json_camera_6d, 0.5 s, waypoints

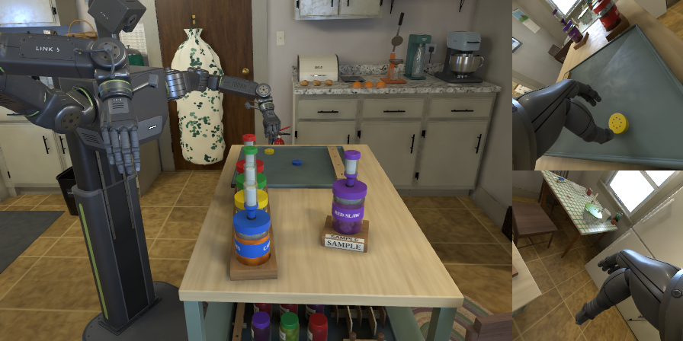R -242 -25 738, 3 92 39, 32 37 -87, 81, tips 13 -10 103, 18 89 104, 3 90 105, -11 90 102, -24 88 86. L 58 -143 1632, 3 92 39, -36 -35 87, 53, tips 12 -6 104, 20 -72 105, 5 -72 105, -8 -34 56, -18 -33 50. Base. Camera 1447, -2 -92 -39
{"right": {"position": [-0.242, -0.025, 0.738], "rotation": [0.945, -0.153, 0.288, 0.325, 0.365, -0.872], "gripper": 0.081, "thumb": [0.013, -0.010, 0.103], "index": [0.018, 0.089, 0.104], "middle": [0.003, 0.090, 0.105], "ring": [-0.011, 0.090, 0.102], "little": [-0.024, 0.088, 0.086]}, "left": {"position": [0.058, -0.143, 1.632], "rotation": [-0.934, 0.160, -0.320, -0.357, -0.352, 0.865], "gripper": 0.053, "thumb": [0.012, -0.006, 0.104], "index": [0.020, -0.072, 0.105], "middle": [0.005, -0.072, 0.105], "ring": [-0.008, -0.034, 0.056], "little": [-0.018, -0.033, 0.050]}, "base": [0.000, 0.000, 0.000]}

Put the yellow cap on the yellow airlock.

{"right": {"position": [-0.242, -0.025, 0.738], "rotation": [0.945, -0.153, 0.288, 0.325, 0.365, -0.873], "gripper": 0.081, "thumb": [0.013, -0.010, 0.103], "index": [0.018, 0.089, 0.104], "middle": [0.003, 0.090, 0.105], "ring": [-0.011, 0.090, 0.102], "little": [-0.024, 0.088, 0.086]}, "left": {"position": [0.058, -0.102, 1.652], "rotation": [-0.931, 0.166, -0.324, -0.363, -0.356, 0.861], "gripper": 0.053, "thumb": [0.012, -0.008, 0.104], "index": [0.020, -0.071, 0.105], "middle": [0.005, -0.071, 0.105], "ring": [-0.008, -0.034, 0.056], "little": [-0.018, -0.033, 0.049]}, "base": [0.000, 0.000, 0.000]}
